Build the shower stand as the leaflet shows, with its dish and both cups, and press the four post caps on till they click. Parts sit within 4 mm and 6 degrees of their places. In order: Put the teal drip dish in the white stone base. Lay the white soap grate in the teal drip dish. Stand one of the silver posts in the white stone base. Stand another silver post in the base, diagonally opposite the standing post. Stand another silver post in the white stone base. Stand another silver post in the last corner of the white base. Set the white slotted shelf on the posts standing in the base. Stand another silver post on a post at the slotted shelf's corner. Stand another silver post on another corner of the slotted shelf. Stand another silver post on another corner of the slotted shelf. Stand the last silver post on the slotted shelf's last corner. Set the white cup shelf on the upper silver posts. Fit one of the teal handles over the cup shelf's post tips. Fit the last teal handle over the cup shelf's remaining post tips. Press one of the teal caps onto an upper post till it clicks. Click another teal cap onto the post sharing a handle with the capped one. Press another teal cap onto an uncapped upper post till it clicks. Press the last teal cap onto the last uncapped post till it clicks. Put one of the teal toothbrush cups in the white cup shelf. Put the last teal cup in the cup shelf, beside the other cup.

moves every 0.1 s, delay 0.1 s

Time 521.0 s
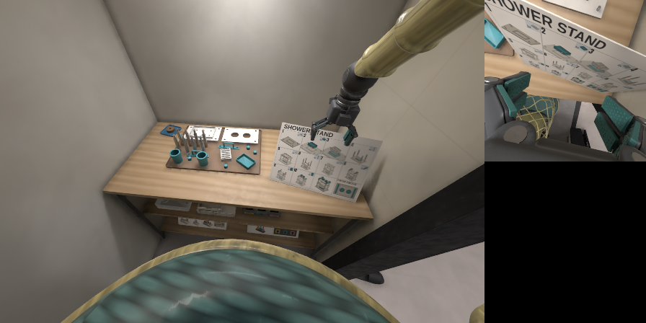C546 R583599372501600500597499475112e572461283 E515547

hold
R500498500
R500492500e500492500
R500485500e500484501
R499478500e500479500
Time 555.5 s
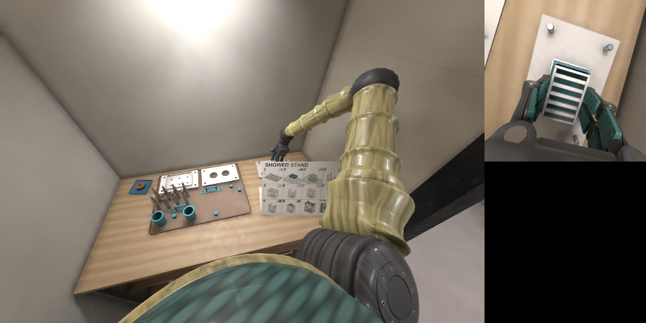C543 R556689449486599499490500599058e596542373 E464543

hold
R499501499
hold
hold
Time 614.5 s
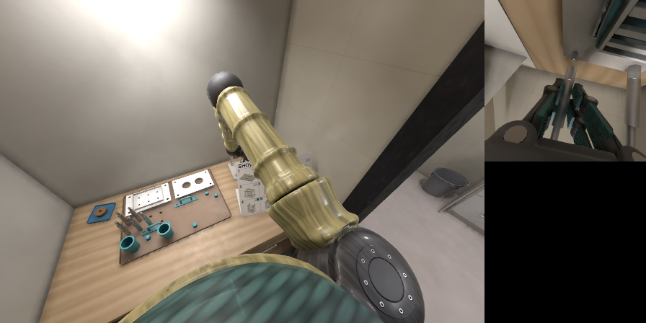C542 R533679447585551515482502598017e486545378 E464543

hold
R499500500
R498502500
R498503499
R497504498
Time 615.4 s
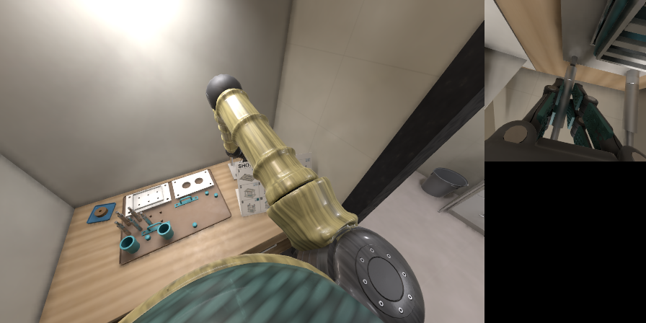C542 R532681447585551515482502598017e485548379 E464543

R500505500
R500505500
R500505500
R500505500
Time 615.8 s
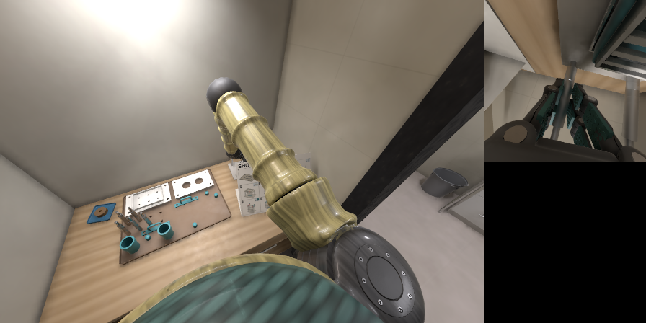C542 R532684447585551515482502598017e485550379 E464543

R500505500
R500506499
R500506500
R500505500
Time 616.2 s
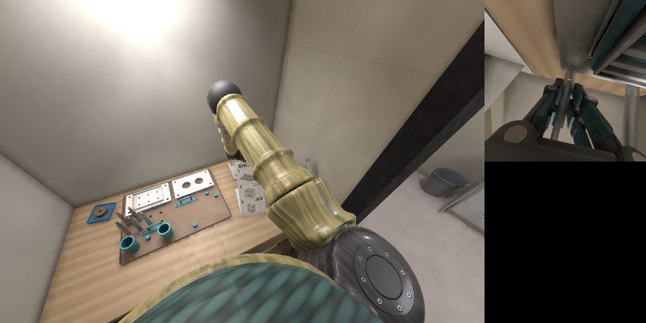C542 R532686446585551515482502598017e485552379 E464543

R500499500
R500499500
hold
hold
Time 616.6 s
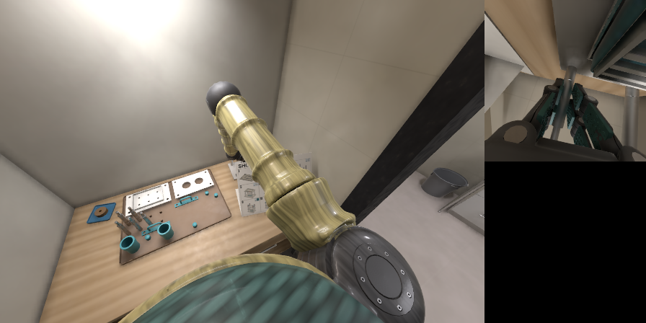C542 R532686446585551515482502598017e485552379 E464543

hold
hold
R499500500500500500514
hold
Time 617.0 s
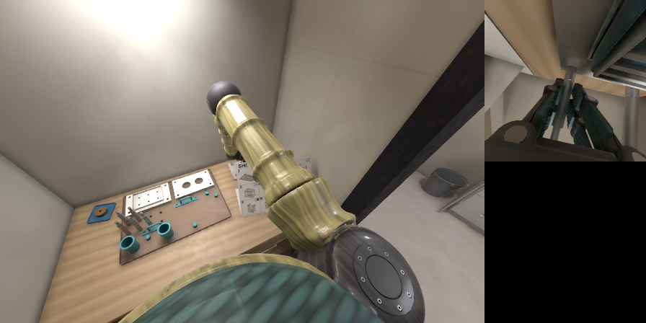C542 R532686446585551515482502598018e485552379 E464543

hold
hold
R498498499
R490493498
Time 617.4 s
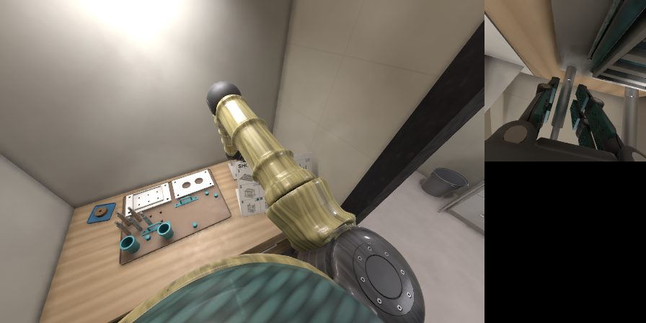C542 R532686447585551515482502598032e485552379 E464543

R481488496
R471481494
R464474492500500503500
R459464489499500509500
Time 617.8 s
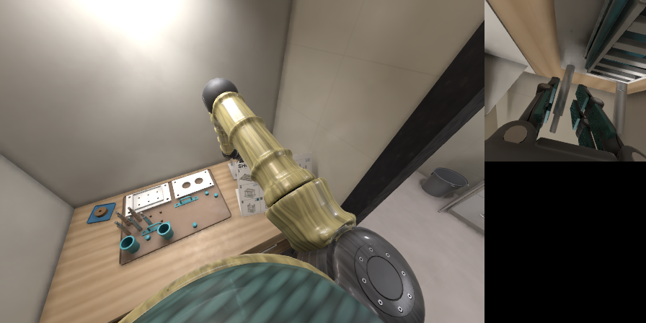C542 R523680445584551515481501598032e480545375 E464543

R457458486497500514500e514442488
R455455483496500516500e523439488
R451458478496501517500e524442486
R448467473497501516500e518453485
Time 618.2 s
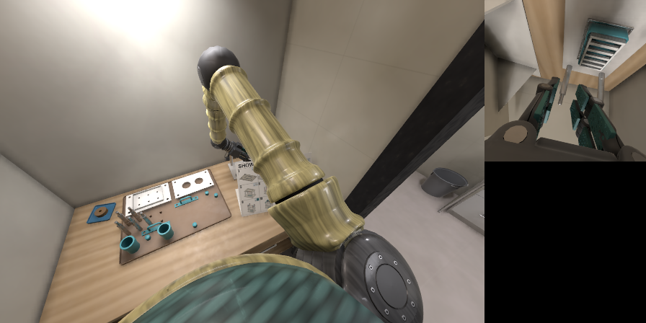C542 R504663439572568514481501598032e487520369 E464543

R445476467497501514500e510464484
R443486462497501512500e501474484
R444493459498500510500e495482486
R445497458498500510500
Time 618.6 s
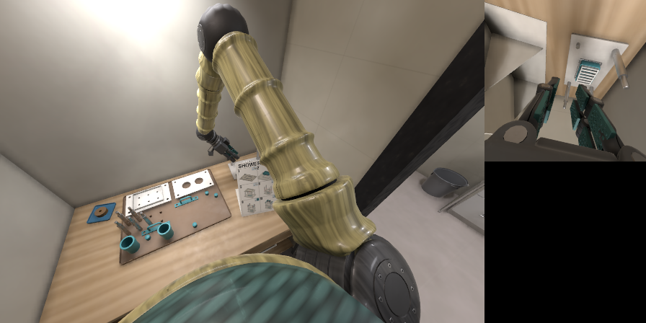C542 R480654424558581511481500598032e487507362 E464543

R445499457497501510500
R445499457497501510500
R445499456498500510500
R445499457498500510500e492493489
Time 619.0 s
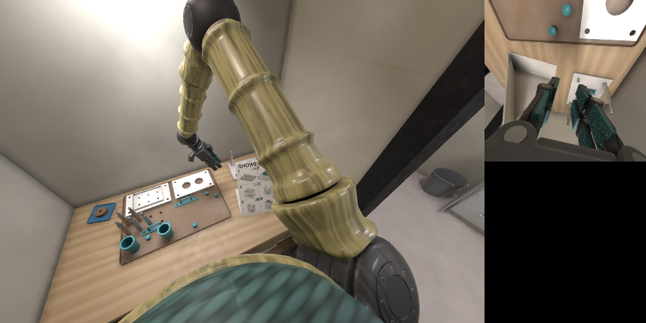C542 R457653406546589509481500598032e482502355 E464543

R445498457497501510500
R446499458497501510500
R445499457498500510500
R444499456498500511500
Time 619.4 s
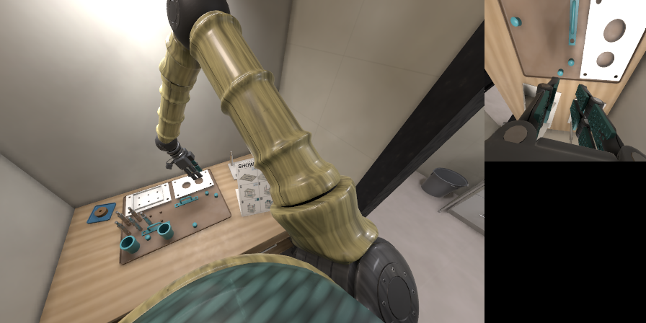C542 R433653387533594506481500598032e476500349 E464543

R444499456498500511500
R444499457497500510500e487502491
R445499458497500510500e486504491
R445499458498500510500e485504489
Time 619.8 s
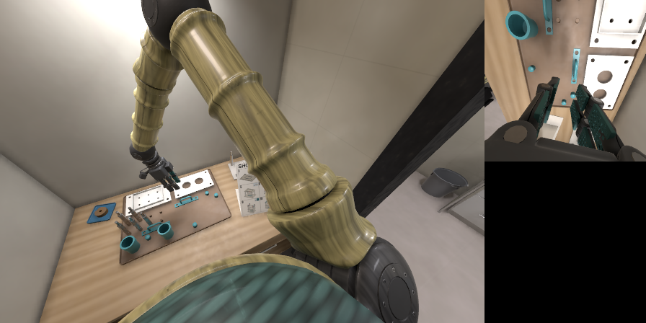C542 R409652369519598504481500598032e469501344 E464543

R445500457498500511500e482505488
R448503459498500510500e481508489
R455510465498500509500e481512491
R469519476498501507500e481516494
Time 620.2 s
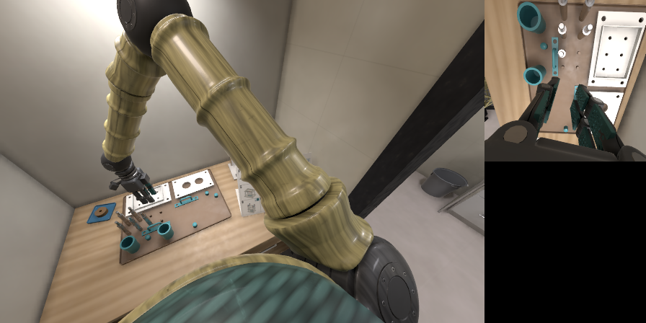C542 R387653352506600502481499598032e460504339 E464543

R481524486e484517498
R491524493499500502500e487517501
R496520497e491514501
R499510499e496507501
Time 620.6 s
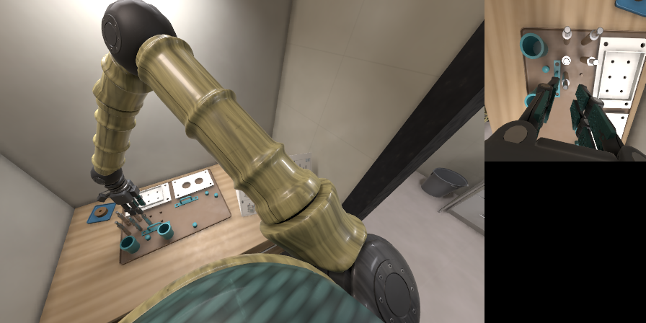C542 R380662346501600500481500598032e454511338 E464543

hold
hold
hold
R500507501
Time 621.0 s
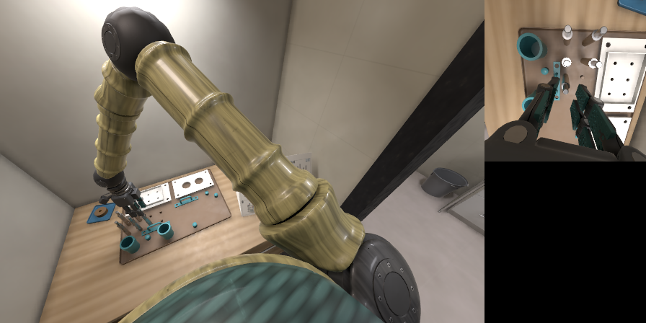C542 R379664346501600500481500598032e454511338 E464543

R500515501
R500524501
R500529500
R501531500
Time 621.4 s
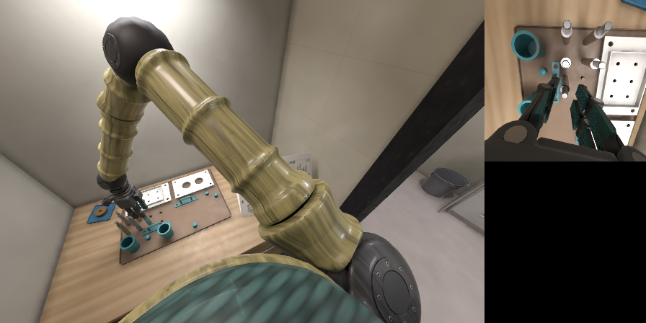C542 R379671346501600500481500598032e450518339 E464543

R501530500
R500524500
R500518500
R500509500
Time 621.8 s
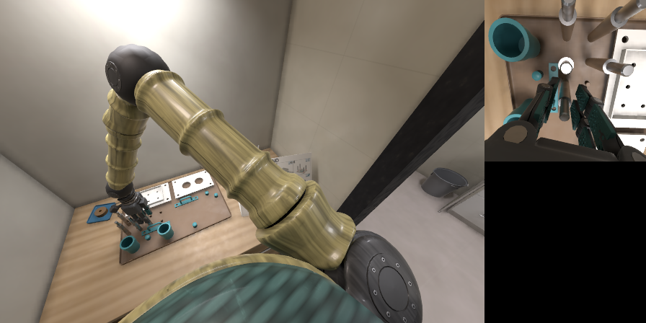C542 R379683346501600500481500598032e446526340 E464543

hold
R500499500
R501499500501500500468
hold
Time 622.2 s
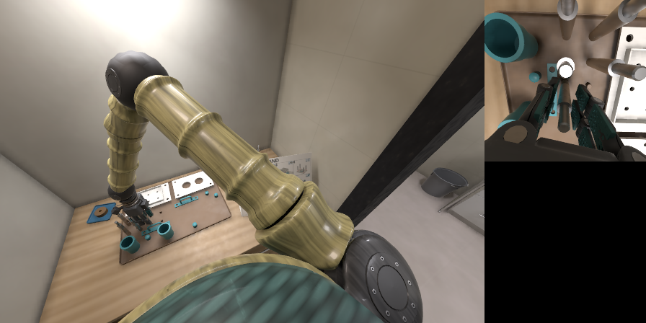C542 R379685346500600500481500598032e446526339 E464543

hold
hold
hold
hold
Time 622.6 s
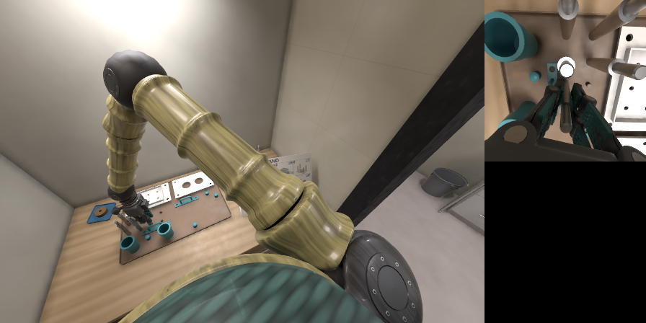C542 R380685346501600501481499598015e446526339 E464543

R500491499
R501480500
R507466505
R516460513
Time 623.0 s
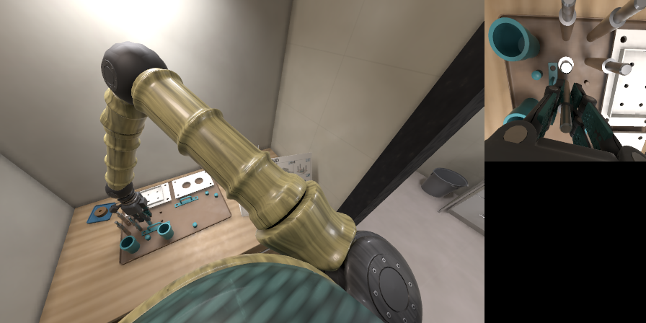C542 R381677347500600501481499598015e449519338 E464543

R532470525499501500500e536473521
R546485536
R552494542499501500500
R553495543499502500500
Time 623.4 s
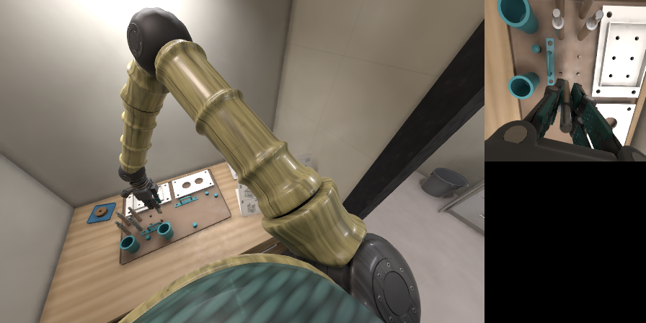C542 R398668361500600500482500598015e465510348 E464543

R553494541
R552494540500502499500
R553496541
R552496541500502499500
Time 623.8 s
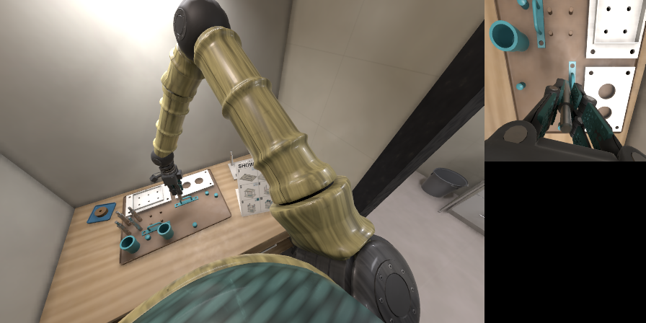C542 R421666379500600500485500599015e483506359 E464543

R551495542500503500500e547497523
R552494542500503500500e549498522
R553495541e548500519
R552495541500502499500e548501517
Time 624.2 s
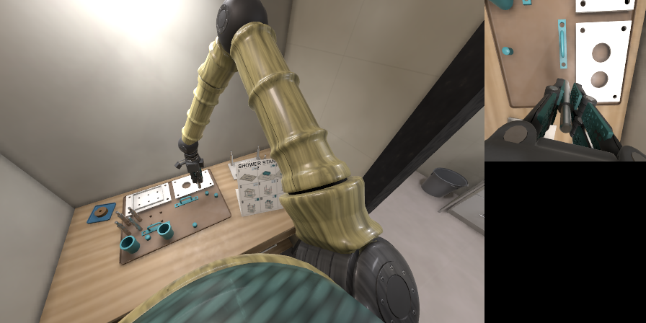C542 R444663398500600499488501599015e505506369 E464543

R551495541500502499500e548502515
R552495542500502500500e548503513
R551496541500502500500e547505512
R549496539501502499500e545507510
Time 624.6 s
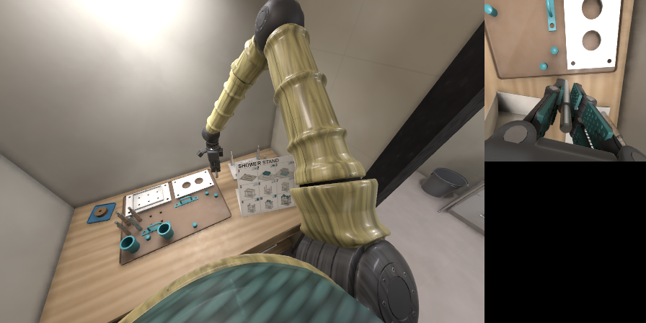C542 R467661416499600499492501600015e527507375 E464543

R543496534e539507507
R536499529e531507506
R528505523500501500500e521510507
R522512518e513514508
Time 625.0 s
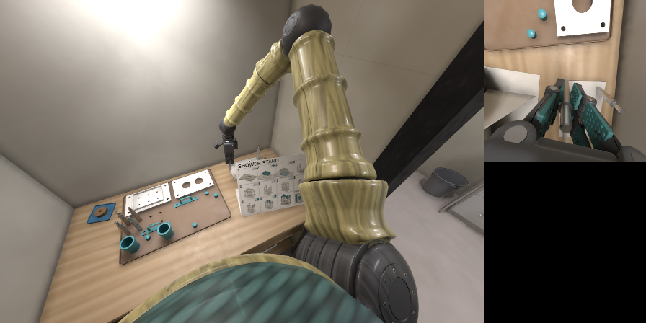C542 R483662429500600499493501600015e541512378 E464543

R515521512
R509526508
R504524503
R501519500
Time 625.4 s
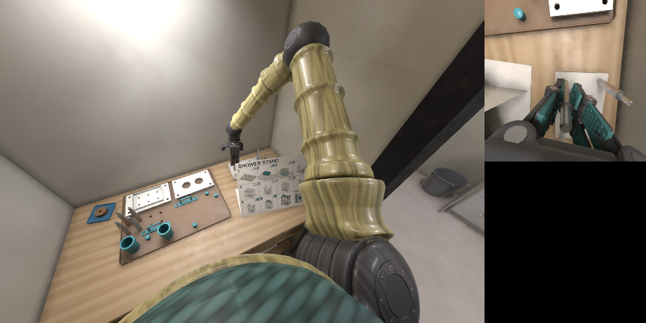C542 R488672432500600499493501600015e542519381 E464543

R499510499
hold
hold
hold
hold
